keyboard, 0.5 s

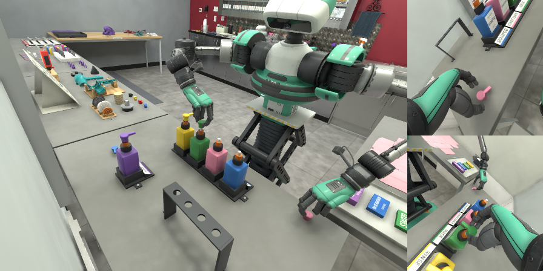R 23 356 664, 5 100 1, 78 -3 -62, 20, tips 15 26 124, 24 61 126, 6 61 125, -10 43 56, -22 42 51. L 389 516 418, -4 100 0, 98 4 21, 49, tips 14 -15 125, 23 -79 125, 7 -79 126, -10 -40 66, -21 -39 59. Base. Camera 561, 4 53 84, 100 -8 0

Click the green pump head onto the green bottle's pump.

R> f3 x15
